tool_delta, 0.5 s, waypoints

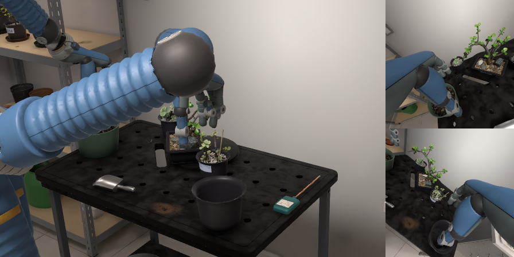R -30 665 1527, 0 100 0, 47 0 88, 119, tips 27 -1 199, 41 141 199, 11 146 200, -18 64 107. L -355 714 1936, 12 99 -7, -57 1 -82, 128, tips 27 0 201, 41 -154 200, 11 -155 200, -18 -65 104. Camera 949, -2 40 92, 100 6 0

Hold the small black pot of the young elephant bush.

R536509522497502452460t500519499i500475500m500476500r500500500 L459423505508543482504t500506497i500501499m500502500r500500503
